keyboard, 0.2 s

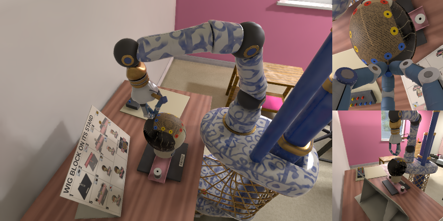R -38 482 465, 23 97 7, -92 24 -29, 5, tips 0 -9 146, 9 6 146, -10 6 146. Base. Camera 823, 2 71 70, 100 -2 0

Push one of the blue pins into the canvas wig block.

> d3 f6 w1 z9
